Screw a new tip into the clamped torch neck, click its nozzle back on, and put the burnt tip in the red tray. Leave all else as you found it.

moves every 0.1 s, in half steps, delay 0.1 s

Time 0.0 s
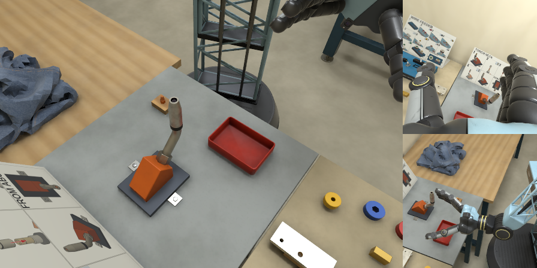C554 R550561326448507415419464546152t500408676i530590678m500590678r470590678e590454439

hold
Ri500503499r500503499
Ri500513494r500513494
Ri500520490r500520490
Ri500528483r500528483
Ri500521485r500521485
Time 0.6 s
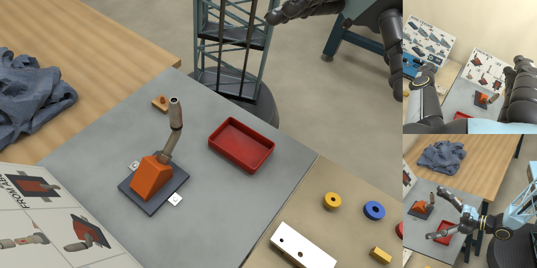C554 R550561326448507415419464547152t500408676i530606671m500590678r470606671e590454439

Ri500511491r500511491
Ri500505496r500505496
Ri500503497r500503497
Ri500507494r500507494
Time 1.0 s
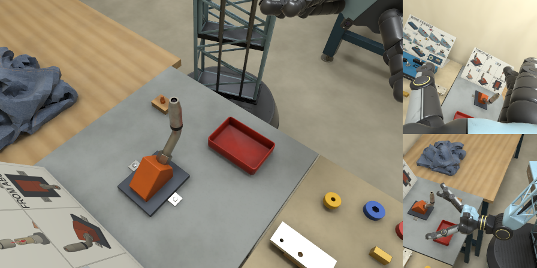C554 R550561326448507415419464547152t500407676i530619662m500590678r470619662e590454439

R490502503504500498500t500504500m500497500
R475508506514500495500t500507500m500493500
R456512509524500491500t500510500m500490500
R440516512537500485500t500510499m500490499
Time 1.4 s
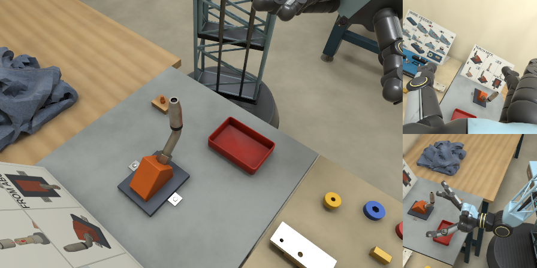C554 R547563327448513416418463544148t500413676i530624657m500584679r470624657e588452439

R433518512545496481500t500510499m500490499
R432518513549494479500t500508500m500490500
R432518513550490478500t500506500m500490500
R435518513549488475500t500506500m500489500
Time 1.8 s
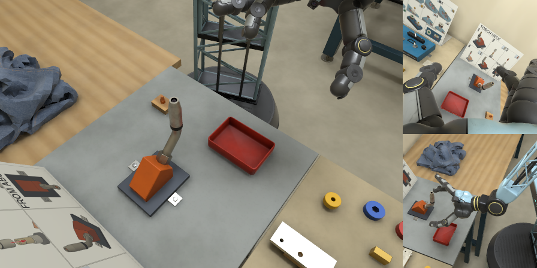C554 R533567329454544423413462531124t500424676i530625657m500571678r470625657e568440443

R433518512547482475500t500507500m500489500
R431518511545478474500t500508500m500489500
R443514509534480478500t500508500m500489500
R465510506519486485500t500508500m500489500
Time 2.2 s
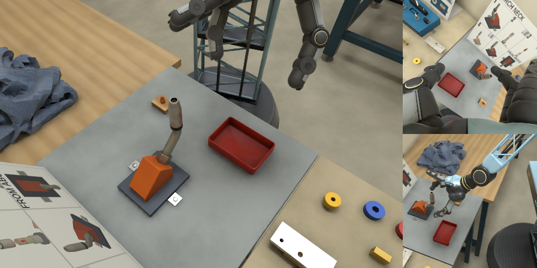C554 R520572332473572437405471508103t500432676i530625657m500558678r470625657e550432448

R478508506510492493500t500509499m500488500
R482508504506494495500t500509499m500488500
R483506502506494495500t500509500m500488500
R480506503505494494500t500509500m500489500
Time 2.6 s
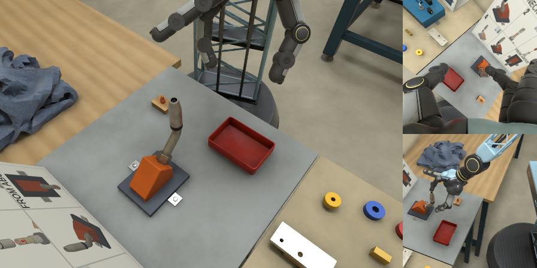C554 R516573333481578441403476500079t500441676i530625657m500544678r470625657e543431448

R485506503505492494500t500510500m500495500
R482506504505492494500t500510500m500496500
R479506504506492492500t500511500
R482504504506494492500t500511500
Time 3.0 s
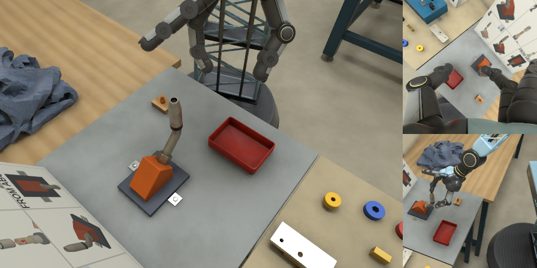C554 R512574333486581442402479495063t500450676i530625657m500537678r470625657e534430447

R485504503504494495500t500504500i500499501m500493499r500499501
R490506503502494497500t500515497i500496503m500474492r500496503
R489506504t500502500i500499500m500501500r500499500
R492504501500496497500t500502500i500501499m500504501r500501499
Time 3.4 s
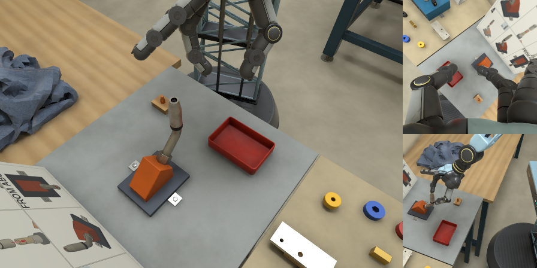C554 R509576334492583444402483489034t500463675i530622659m500521674r470622659e526430446

R492502501500496497500m500515504
R489500501500496497500t500500501
R490500503500496497500
R493504502500496497500
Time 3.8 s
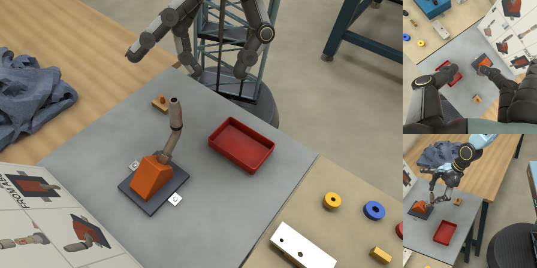C554 R507576334494583444402485487048t500463676i530625657m500534678r470625657e519430447

R490506503500496497500
R489504501500496497500
R492500501500496497500
R493500502500496497500
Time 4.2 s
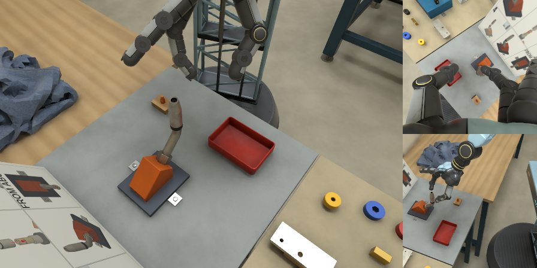C554 R506577335497583444402486485049t500463676i530624657m500535678r470624657e512430447

R492502501500496497500
R490504503500496497500
R492504501500496497500
R492504501500496497500
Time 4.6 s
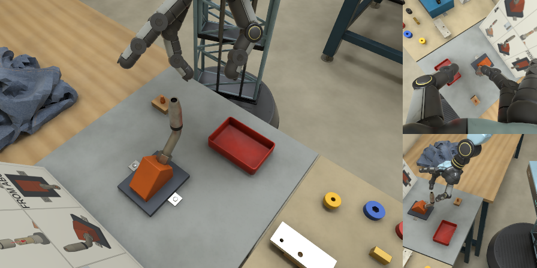C554 R504578335500583444402488482049t500463676i530624657m500535678r470624657e505431448

R492502501500496497500
R490502503500496497500
R492502501500496497500
R492504501500496497500
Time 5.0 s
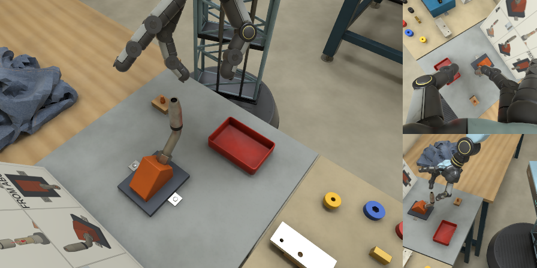C554 R502578336503582443403489479049t500463676i530624657m500535678r470624657e499432448

R492506501500496497500
R490504503498496499500
R490502503498496499500
R490502503498496496500
